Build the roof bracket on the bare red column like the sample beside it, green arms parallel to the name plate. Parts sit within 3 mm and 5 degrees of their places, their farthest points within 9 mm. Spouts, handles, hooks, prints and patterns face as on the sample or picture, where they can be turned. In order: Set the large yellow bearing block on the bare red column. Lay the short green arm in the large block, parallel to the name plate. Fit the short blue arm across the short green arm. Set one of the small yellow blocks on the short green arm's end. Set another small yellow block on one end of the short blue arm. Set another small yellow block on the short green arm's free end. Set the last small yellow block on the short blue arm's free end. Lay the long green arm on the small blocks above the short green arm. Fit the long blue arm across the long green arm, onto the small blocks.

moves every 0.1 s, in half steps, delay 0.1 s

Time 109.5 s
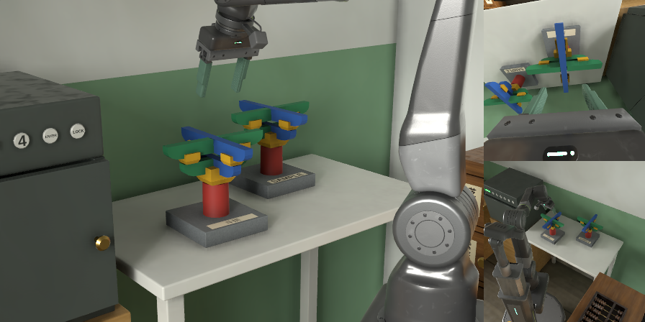C517 R494567576478593531418500442069e581497505

hold
hold
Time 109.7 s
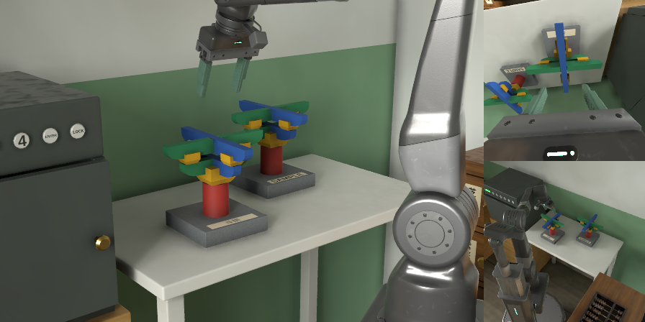C517 R494567576478593531418500442069e581497505

done
